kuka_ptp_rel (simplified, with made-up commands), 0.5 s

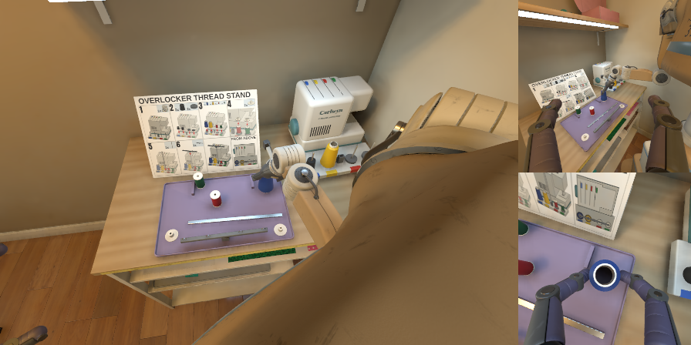R joints -4 -5 26 105 4 -69 83, 373 -437 90, 45 -20 -87, -41 -91 0, 38, tips 0 -28 146, 0 27 146. L joints 27 44 -20 109 -62 29 134, 346 112 392, 1 -99 -13, -100 -1 -2, 126, tips 0 75 146, 0 -74 147. Torso joints 661. Base. Head -48 52. Camera 65 -55 724, 41 -46 -79, -74 -67 0

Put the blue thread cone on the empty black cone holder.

R: PTP_REL {A1 3.03, A2 3.66, A3 7.38, A4 10.49, A5 2.68, A6 -14.79, A7 -0.56}
R: GRIP(23.7)
